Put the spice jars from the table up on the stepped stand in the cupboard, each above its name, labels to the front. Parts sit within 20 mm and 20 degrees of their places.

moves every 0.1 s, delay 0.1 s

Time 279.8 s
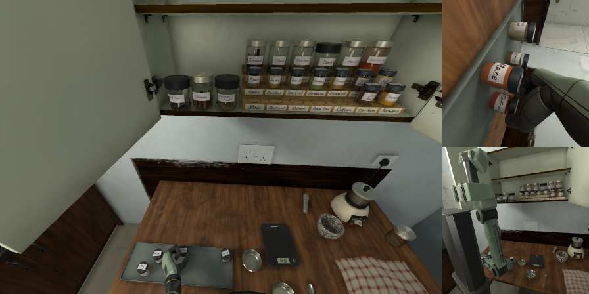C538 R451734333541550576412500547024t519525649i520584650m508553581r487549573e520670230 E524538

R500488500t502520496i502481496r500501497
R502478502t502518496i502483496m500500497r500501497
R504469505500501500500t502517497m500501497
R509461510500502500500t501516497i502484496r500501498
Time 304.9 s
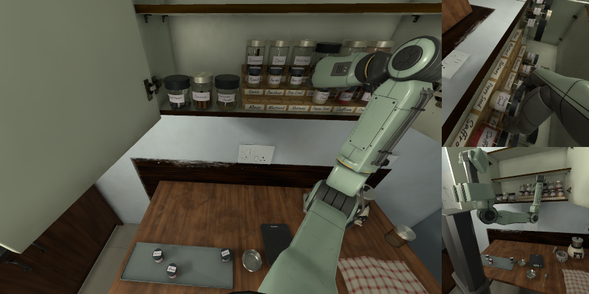C538 R587543392543543580412500547040t520515649i519597650m508552589r487549579e572596313 E524538

R498500495
R494500488
R488503480
R483508473
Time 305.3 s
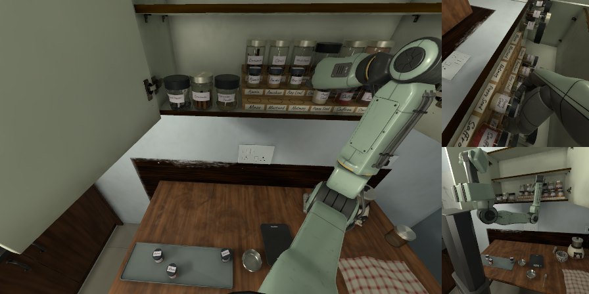C538 R586544388543542580412499548040t520515649i519597650m508552589r487549580e572597313 E524538

R478516469500499501500
R475525467500498501500
R474533470500498501500
R474537476500497501500
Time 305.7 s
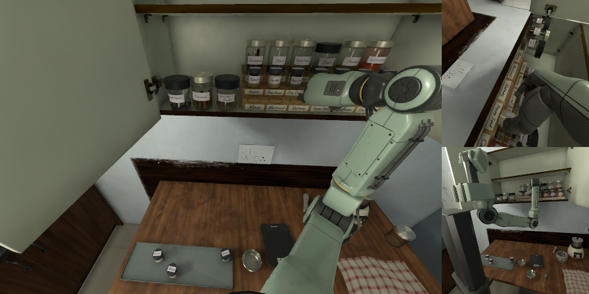C538 R576552375542542581411499546040t520515649i519597650m508552589r487549580e572607309 E524538

R474540482501497501500
R474543487
R473545492500498500500
R473546495501498500500
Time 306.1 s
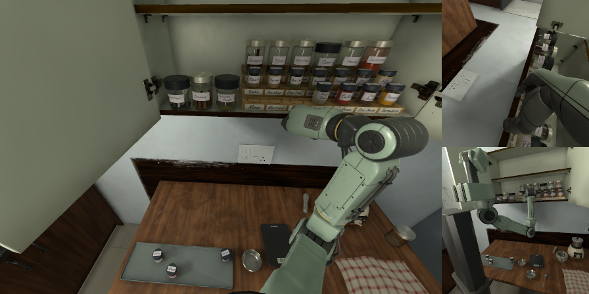C538 R564570367539540583410497544040t520515649i519597650m508552589r487549580e565625302 E524538

R472547497501497501500
R472547498501497501500
R471546498
R471546499501498500500
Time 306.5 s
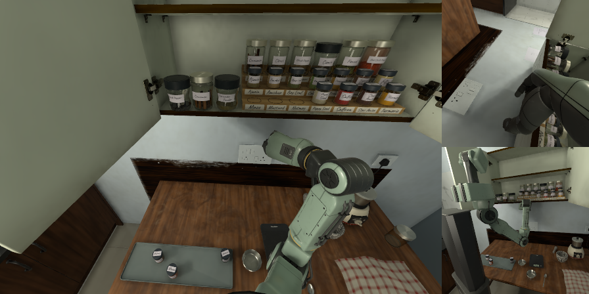C538 R552590366536539585409496541040t520515649i519597650m508552589r487549580e550645293 E524538

R469545500501497500500
R468544499501497501500
R468543499501498501500
R467543499501498500500
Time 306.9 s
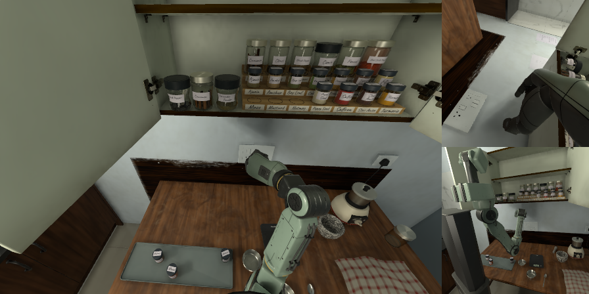C538 R538610366533538586408495538040t520515649i519597650m508552589r487549580e531661278 E524538

R465542499501498500500
R463540498501498500500
R462538496
R460536495499499499500
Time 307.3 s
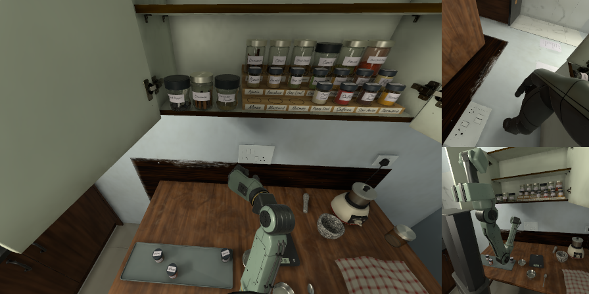C538 R523628365531537588407495536040t520515649i519597650m508552589r487549580e514669258 E524538

R459533494499500498500
R458530493498501498500
R459527491498501499500
R460523490498501499500
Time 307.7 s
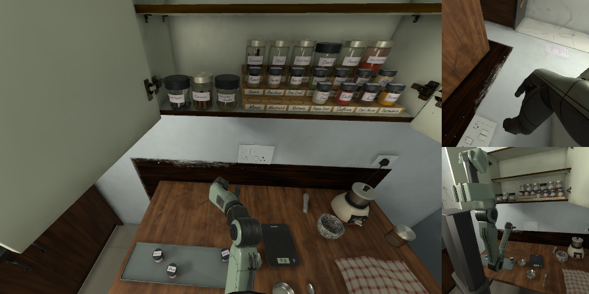C538 R505642363534538586407498537040t520515649i519597650m508552589r487549580e505671240 E524538

R462521490497501498500
R463519490497501498500
R464518489497501498500
R463518488497501498500
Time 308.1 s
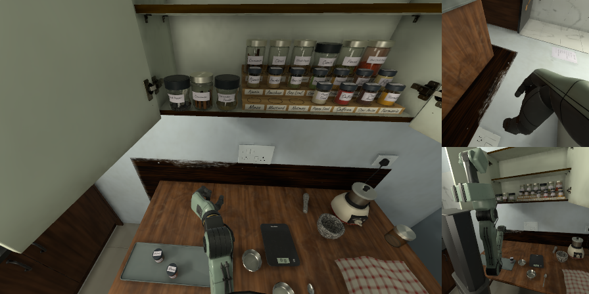C538 R488652358537540584408503540040t520515649i519597650m508552589r487549580e507671230 E524538

R463520487497501499500
R463523486498500499500
R462526484499499499500
R462530482499498500500
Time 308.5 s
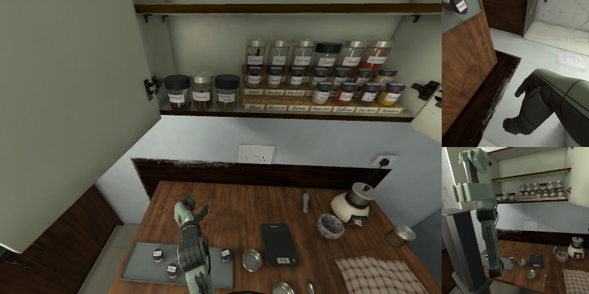C538 R472661352540542582409506541040t520515649i519597650m508552589r487549580e512670227 E524538

R464534480500497501500
R465537480501496501500
R467539481501495501500
R468539483502495502500
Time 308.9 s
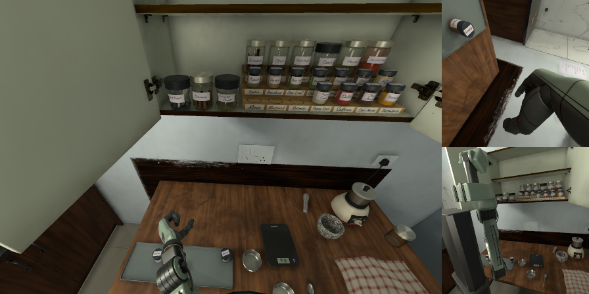C538 R456676343536541584407506537040t520515649i519597650m508552589r487549580e519669225 E524538

R468541483502495502500
R468542484502495501500
R469542486502496501500
R469542487501496502500
